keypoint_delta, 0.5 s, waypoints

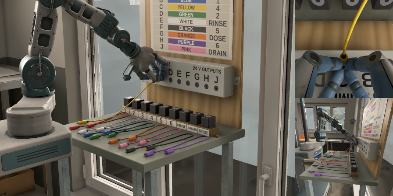R 38 357 1908, 57 64 51, -14 -54 83, 7, tips 0 -16 154, 15 0 154, 0 10 153, -11 0 153. Base. Camera 523, -1 23 97, 100 2 0

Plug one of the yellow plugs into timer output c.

R486507484504517474496484525t500490504i513500504m500520505r481500505 B500500499
